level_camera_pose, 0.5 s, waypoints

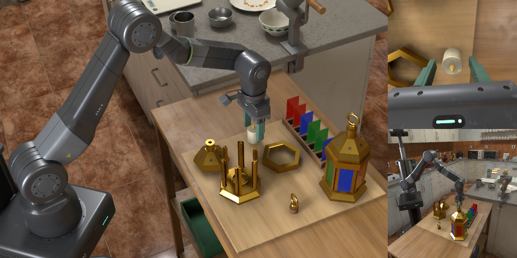R 92 1106 1208, 0 100 0, -44 0 90, 62. Base. Camera 1976, -5 67 74, 100 8 0
R523777552500600500456500590062 B500500500

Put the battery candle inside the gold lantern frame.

R523777552500600500456500590035
